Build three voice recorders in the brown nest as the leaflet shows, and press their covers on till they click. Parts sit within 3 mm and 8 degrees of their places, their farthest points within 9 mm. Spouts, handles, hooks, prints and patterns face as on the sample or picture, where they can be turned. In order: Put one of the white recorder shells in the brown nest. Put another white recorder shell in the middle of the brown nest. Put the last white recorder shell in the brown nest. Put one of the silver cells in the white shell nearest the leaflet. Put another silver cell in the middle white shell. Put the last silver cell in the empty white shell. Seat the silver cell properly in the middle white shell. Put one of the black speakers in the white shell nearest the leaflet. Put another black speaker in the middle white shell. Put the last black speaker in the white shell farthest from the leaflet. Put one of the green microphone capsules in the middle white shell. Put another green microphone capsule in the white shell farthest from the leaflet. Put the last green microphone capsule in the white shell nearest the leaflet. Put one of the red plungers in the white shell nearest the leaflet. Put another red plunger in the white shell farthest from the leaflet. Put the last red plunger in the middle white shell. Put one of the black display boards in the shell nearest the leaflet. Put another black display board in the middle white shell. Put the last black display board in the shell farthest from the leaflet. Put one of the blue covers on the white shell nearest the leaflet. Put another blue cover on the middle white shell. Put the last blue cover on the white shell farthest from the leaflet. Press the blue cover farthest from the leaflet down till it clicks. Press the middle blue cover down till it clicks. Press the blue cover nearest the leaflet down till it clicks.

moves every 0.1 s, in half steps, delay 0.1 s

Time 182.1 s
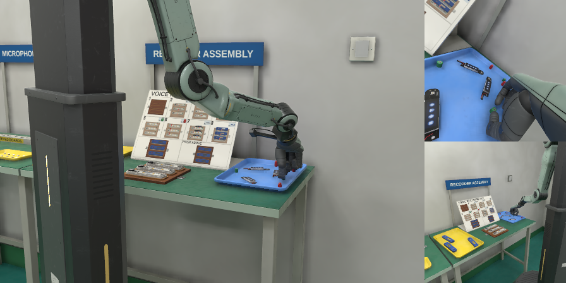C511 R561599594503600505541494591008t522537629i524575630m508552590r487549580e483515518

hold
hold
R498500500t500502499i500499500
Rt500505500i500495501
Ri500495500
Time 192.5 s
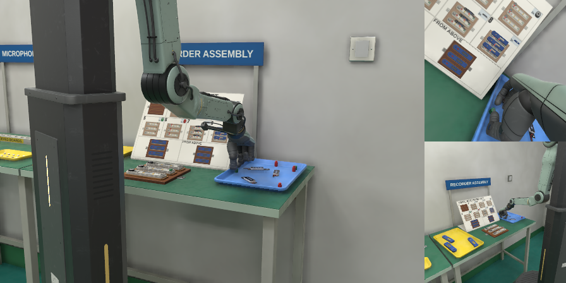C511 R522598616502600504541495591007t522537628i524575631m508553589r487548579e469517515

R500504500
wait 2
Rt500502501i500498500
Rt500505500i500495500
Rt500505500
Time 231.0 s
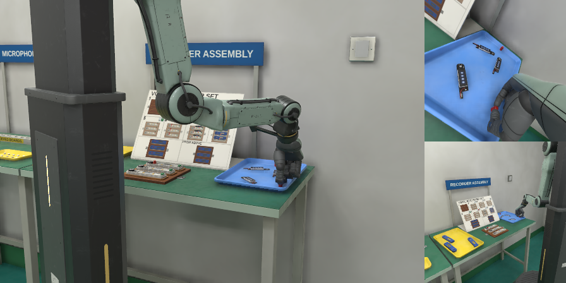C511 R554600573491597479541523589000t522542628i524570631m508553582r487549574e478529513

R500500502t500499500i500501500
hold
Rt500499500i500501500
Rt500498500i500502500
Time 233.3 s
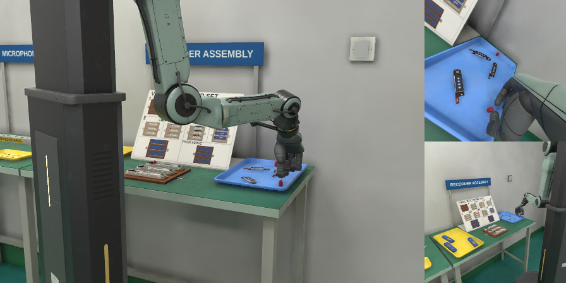C511 R555595574493598484541517590006t522538629i524574630m508552588r487548579e476529512

R506500488528500488500
R504502494516500492500
R502502498508500496500
hold
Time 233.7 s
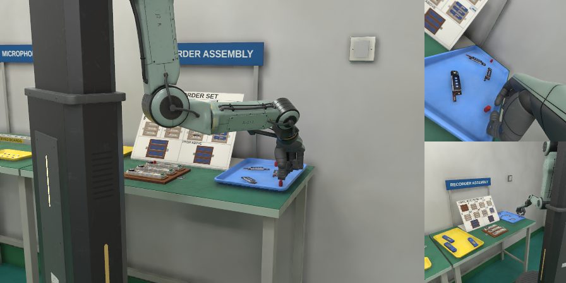C511 R557595573502600504541495591005t522538628i524574631m508552590r487548580e470530507

R500502500
hold
hold
R494506506t500499501i500502500
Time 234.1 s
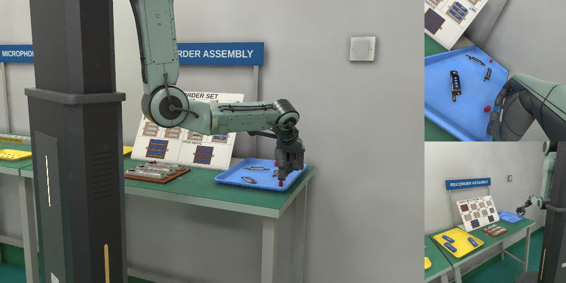C511 R557595573502600505541495591005t522538628i524574631m508552590r487548580e469530507

R490512510
R490522510t500499500
R492526508
R496520504
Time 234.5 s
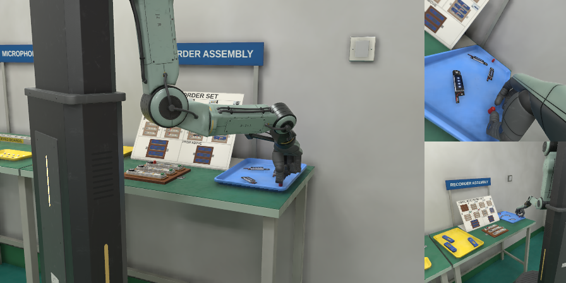C511 R555599575502600505541495591007t522538629i524575631m508552590r487548580e469530507

R500512500
R500506500
hold
hold
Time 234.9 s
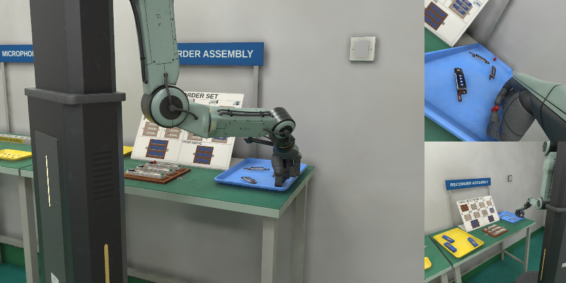C511 R555601575502600505541495591007t522537629i524575631m508552590r487548580e469530507

Rt500502500i500498500
Rt500505500i500495500
hold
Ri500495500
Ri501495500
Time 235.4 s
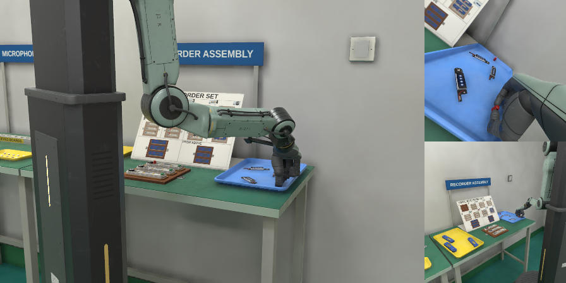C511 R555601575502600505541495591001t522542629i524571631m508552590r487548580e469530507

Rt500499499i500498499m500500499r500500499
Rt501500499i501498498m500500496r500500497
Ri500499498r500500496
Rt501504499i501497499m500500496
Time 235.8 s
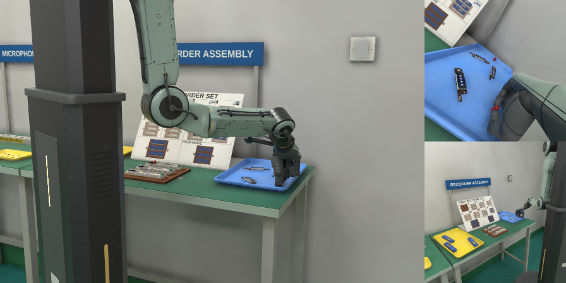C511 R555601575502600505541495591001t522540628i525569630m508552587r487549578e469530507

Rm500500496r500500497
Rm500500496r500500497
R500498500t500503499i500497499m500500496r500500497
R500492500r500501497
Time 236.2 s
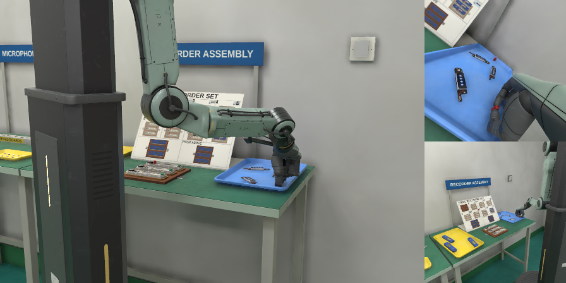C511 R555601575502600505541495591000t523541628i525569631m508552582r487549574e469530507

R498482500
R492464504
R482450512
R458454529
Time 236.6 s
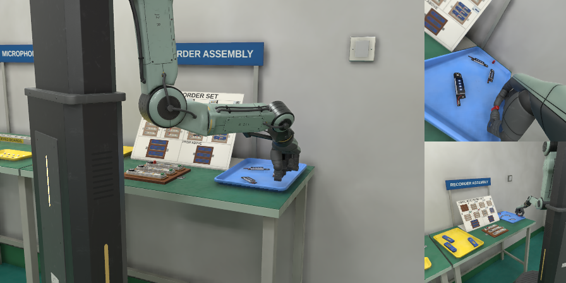C511 R554595576502600505541495591000t522541628i524569631m508552581r487550571e468530507

R435468543
R413484553
R401494559
R399500559
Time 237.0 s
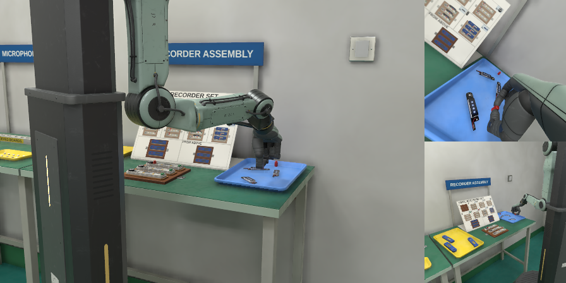C511 R538589586502600504541495591000t522542628i524569631m508552581r487550571e461530503

R401500553
R401500547
R403500543
R402502535
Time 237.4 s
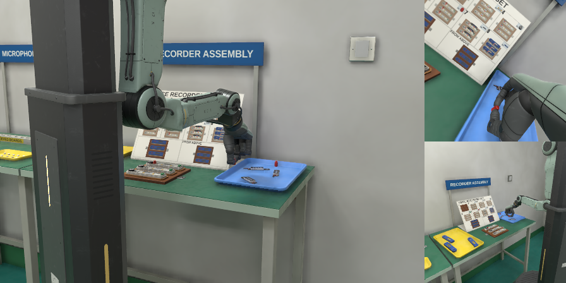C511 R515589597503600504541495591000t522542628i524569631m508552581r487550571e456530496

R402502527
R402500521
R404500513
R406502505500500502500
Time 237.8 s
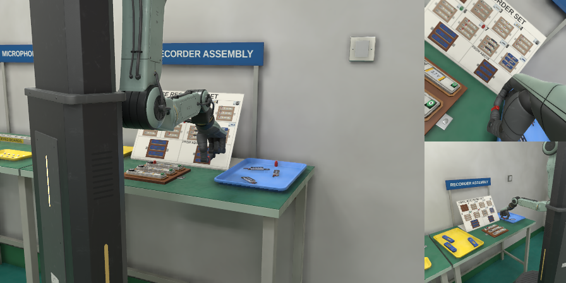C511 R494589603503600505541495591000t522542628i524569631m508552581r487550571e457529490

R406502499
R404500495
R404500491
R408500491
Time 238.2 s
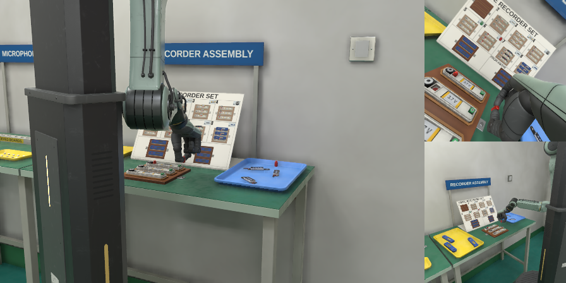C511 R472589603503600505541494591000t522542628i524569631m508552581r487550571e462528485

R408502491
R408502491
R404502493
R406506493
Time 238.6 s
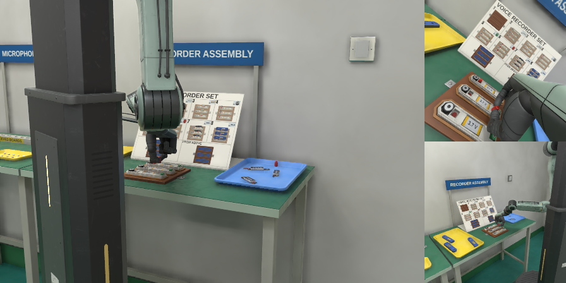C511 R452589601503600505541494591000t522542628i524569631m508552581r487550571e468528486

R418518495
R436526497498500502500
R464524498
R488518500
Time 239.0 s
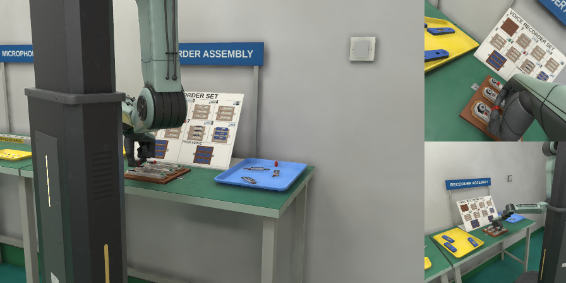C511 R435593600503600505541494591000t522542628i524569631m508552581r487550571e469529493

R498510500
hold
hold
hold
hold
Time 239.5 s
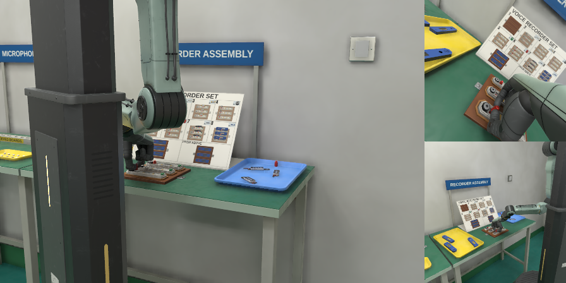C511 R434595600502600505541495591000t522542628i524569631m508552581r487550571e469529494

R500504500
R500508500
R500508500
R500506500
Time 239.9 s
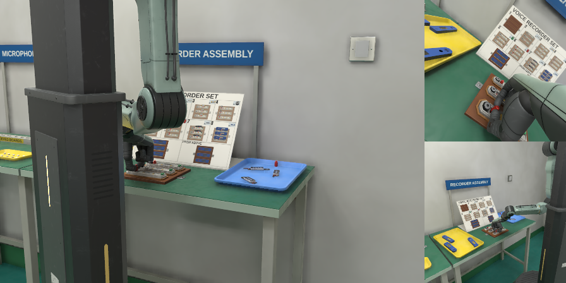C511 R434596600502600504541495591000t522542628i524569631m508552581r487550571e469529494

R500504500
hold
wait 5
Rt500501499i500498499
Rt499500500i500499500
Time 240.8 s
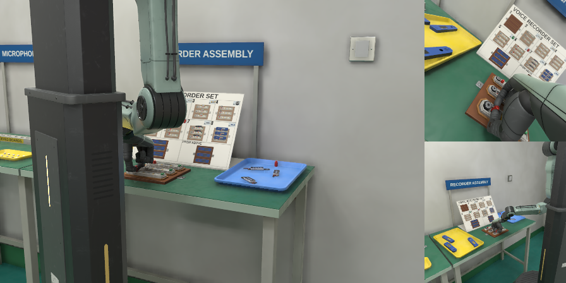C511 R434597600502600504541495591000t522541628i524569631m508552581r487550571e469529494

Rt500499500i500501500
R498502500
Rt501499500i500502500
R500500500t501498500
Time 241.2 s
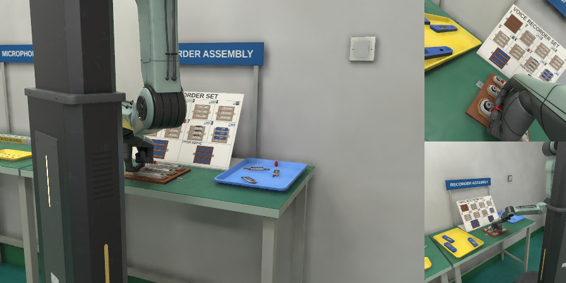C511 R434597600502600505541495591002t522540629i524570631m508552581r487550571e469529495

Rt500496500i499504500
Rt500497500
Rt500499500i500502500
Rt500501500
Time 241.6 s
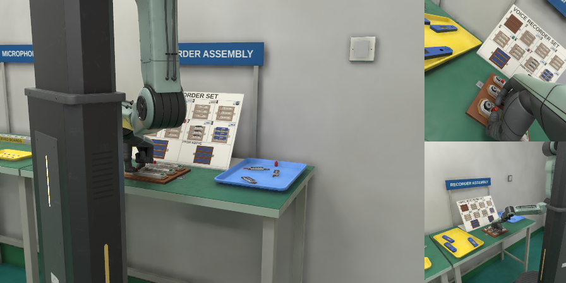C511 R434597600502600505541495591007t523537628i524574631m508552581r487550571e469529495

Ri500501500m500500503r500499502
Rm500500506r500499505
Rm500500507r500499506
Rr500500505
Rm500500503r500500504
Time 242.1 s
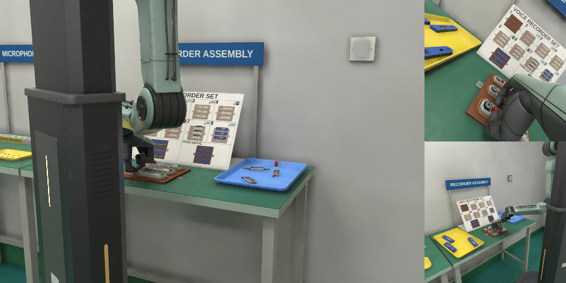C511 R434597600502600504541495591007t523538628i524575631m508552587r487548577e469529495

hold
R500496500
R500488500
R508476506500496500500
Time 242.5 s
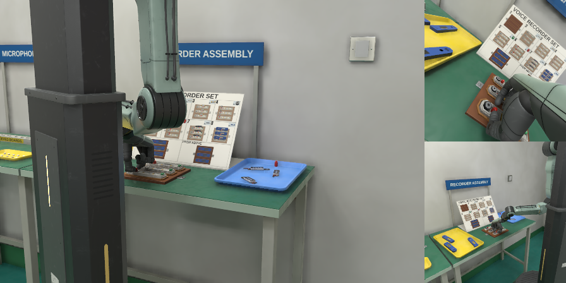C511 R434596600502600504541495591007t523538628i524575631m508552589r487548580e469529495

R522462516498490500500
R538464526496484500500
R552480537496478502500
R561492543498476502500
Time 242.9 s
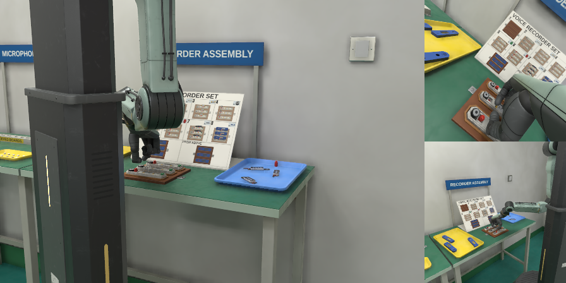C511 R440589604501600502532497595007t523538628i524575631m508552589r487548580e468529493

R565492547498474500500
R567494547498472500500
R555496539498478500500
R534498524500486500500
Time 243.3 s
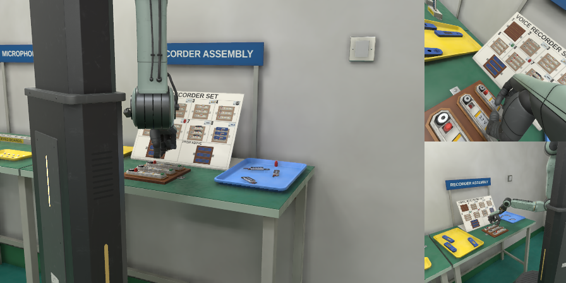C511 R455588614500600500513500599007t523538628i524575631m508552589r487548580e464530497

R516500510
R504500502500498498500
hold
hold
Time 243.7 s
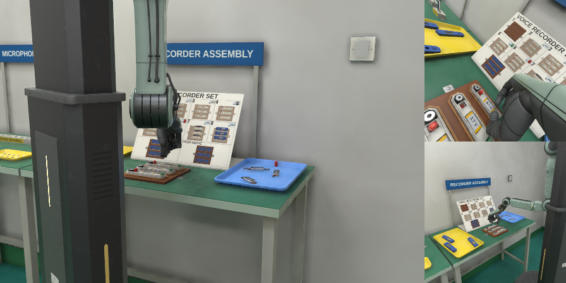C511 R458588616500600500508500600007t523538628i524575631m508552589r487548580e463530500

hold
B500500497
B500500486
B500500472
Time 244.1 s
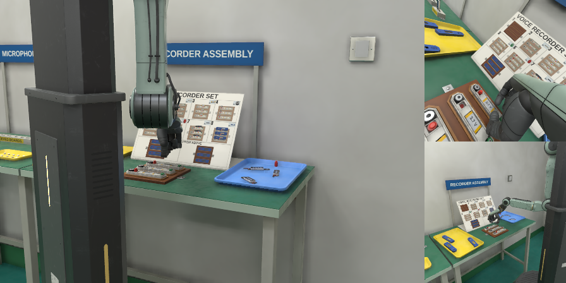C511 R458588616500600500509500600007t523538628i524575631m508552589r487548580e463530500

R502500500 B500500459
B500500451
B500500447
R502498500 B500500447
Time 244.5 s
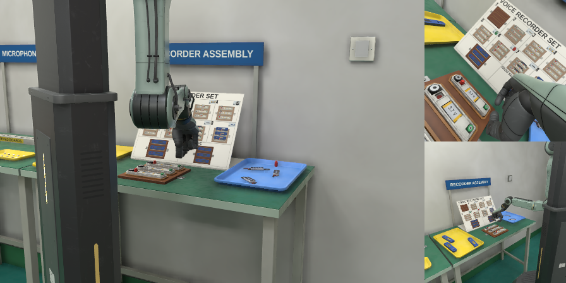C511 R472588614500600500520500598007t523538628i524575631m508552589r487548580e464530498

B500500451
R500500500 B500500459
B500500471
R498500501 B500500485
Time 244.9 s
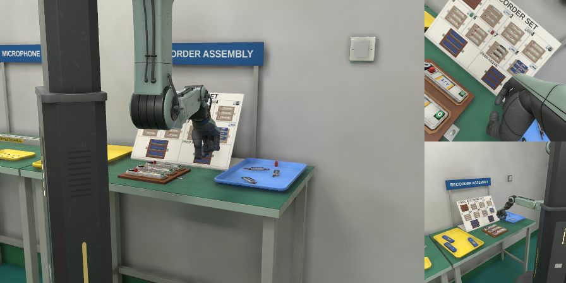C511 R492588608500600500535500594007t523538628i524575631m508552589r487548580e465530495

R496500501
hold
R500500500
hold
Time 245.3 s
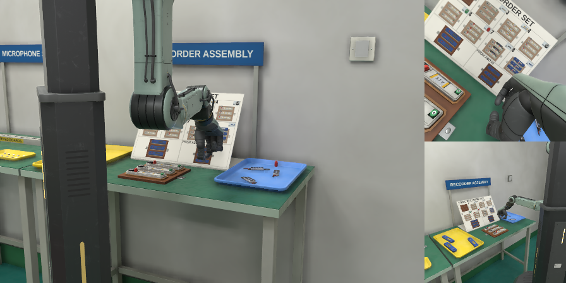C511 R493588608500600500537500593007t523538628i524575631m508552589r487548580e465530495

hold
hold
B500500506
B500500517
B500500529
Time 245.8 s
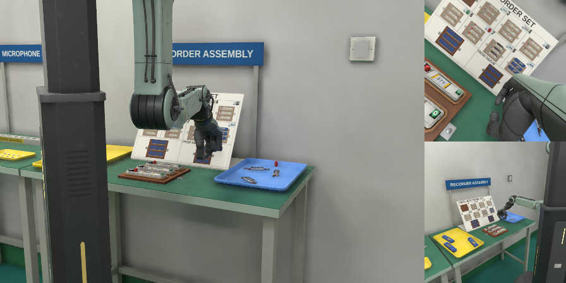C511 R492588608500600500535500593007t523538628i524575631m508552589r487548580e465530495

R498500501 B500500539
B500500547
R498500500 B500500553
B500500558
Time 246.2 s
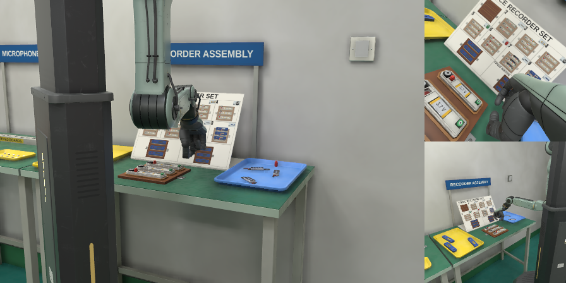C511 R476588613500600500523500597007t523538628i524575631m508552589r487548580e464530497

B500500560
B500500560
B500500558
B500500555
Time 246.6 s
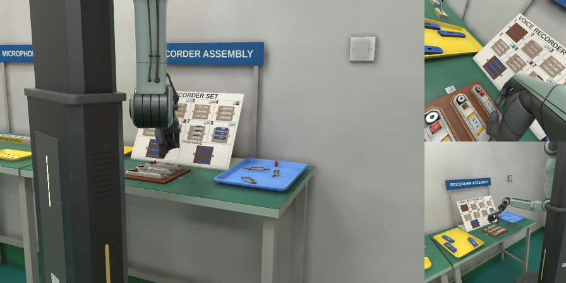C511 R453588616500600500505500600007t523538628i524575631m508552589r487548580e463530500

B500500548
B500500540
B500500531
B500500520
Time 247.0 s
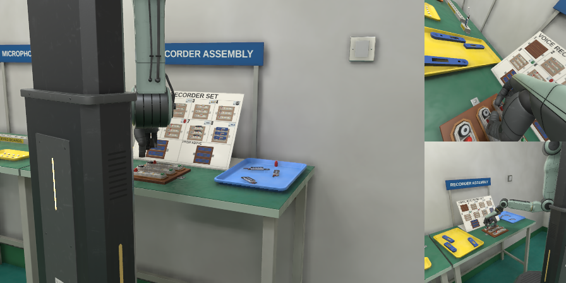C511 R436588616500600500491500600007t523538628i524575631m508552589r487548580e461530502

R502500500 B500500509
hold
hold
B500500500
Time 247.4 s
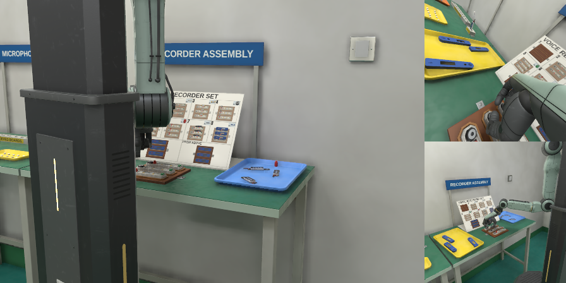C511 R432588616500600500488500599007t523538628i524575631m508552589r487548580e461530503

R500498500
Re500512500
Re500524500
Re500530502
Re500532502
